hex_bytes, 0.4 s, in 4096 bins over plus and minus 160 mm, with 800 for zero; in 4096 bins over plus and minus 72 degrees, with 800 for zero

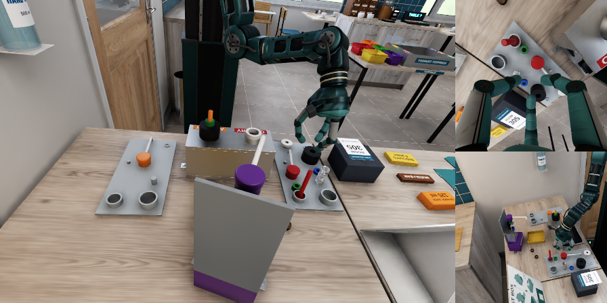R 271 351 513, -1 100 0, -23 0 97, 39, tips 0 -28 152, 24 14 153, -24 14 152. Base. Camera 505, 6 62 78, 100 -10 0

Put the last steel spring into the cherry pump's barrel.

5A06F0A1B7FD7FE79DBBA800800800800800800800800800800800800
